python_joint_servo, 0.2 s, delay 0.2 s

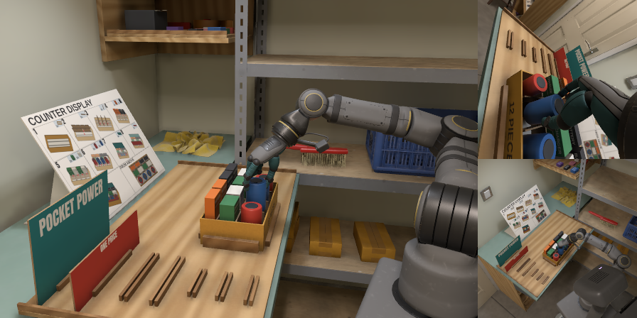R joints 94 77 107 115 -51 59 -46, 448 -56 120, 24 1 -97, 45 89 12, 27, tips 12 11 105, 13 63 105, 6 37 53. Torso joints 442. Base. Camera 77 688 461, 46 -83 -32, -87 -49 1
arm.servo_j([1.635, 1.349, 1.865, 2.002, -0.885, 1.028, -0.807])
arm.gripper.move(0.027)
arm.move_thumb(0.012, 0.011, 0.105)
arm.move_index(0.013, 0.063, 0.105)
arm.move_middle(0.006, 0.037, 0.053)
torso.move(0.442)
base.move(0.000, 0.000, 0.000)

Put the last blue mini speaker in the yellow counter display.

arm.servo_j([1.647, 1.406, 1.791, 2.049, -0.955, 0.977, -0.819])
arm.gripper.move(0.012)
arm.move_thumb(0.013, 0.022, 0.103)
arm.move_index(0.013, 0.052, 0.103)
torso.move(0.443)
